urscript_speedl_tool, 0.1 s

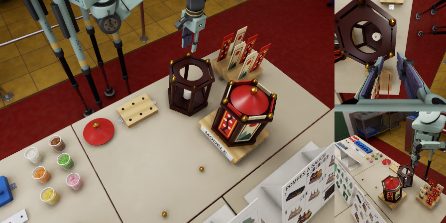R 108 643 757, 1 100 -1, -60 1 80, 34. Base. Camera 902, 1 84 55, 100 -2 0

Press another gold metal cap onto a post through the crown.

speedl(in_tool([0.001, 0.001, -0.004, 0.00, 0.00, 0.00]), a=5)
rq_move(183)
set_base([0.000, 0.000, 0.00])
